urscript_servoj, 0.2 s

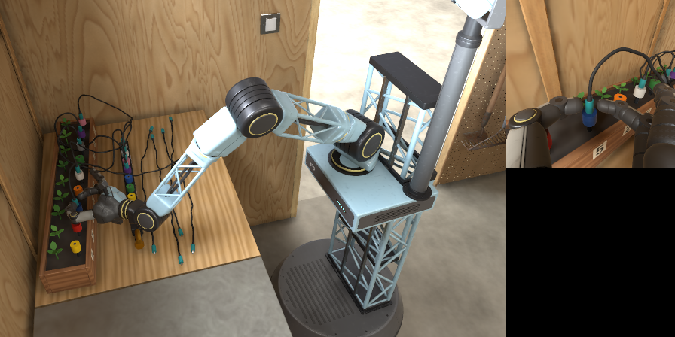R joints -18 53 -21 99 54 -50 79, 957 -141 1027, 77 -63 -13, -64 -77 -4, 22, tips 0 -24 157, 30 112 167, 0 21 160, -30 109 169. Torso joints 513. Base. Camera 822 1015 2073, -28 -70 -66, -93 36 2
servoj([-0.3115, 0.9195, -0.3618, 1.7230, 0.9477, -0.8803, 1.3810])
rq_move(218)
set_thumb([0.000, -0.024, 0.157])
set_index([0.030, 0.112, 0.167])
set_middle([0.000, 0.021, 0.160])
set_ring([-0.030, 0.109, 0.169])
set_torso([0.513])
set_base([0.000, 0.000, 0.0000])

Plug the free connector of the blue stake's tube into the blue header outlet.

servoj([-0.3178, 0.9128, -0.3600, 1.7380, 0.9487, -0.8879, 1.3842])
rq_move(213)
set_thumb([0.000, -0.027, 0.157])
set_index([0.030, 0.123, 0.158])
set_middle([0.000, 0.024, 0.160])
set_ring([-0.030, 0.123, 0.158])
set_base([0.000, 0.000, -0.0003])
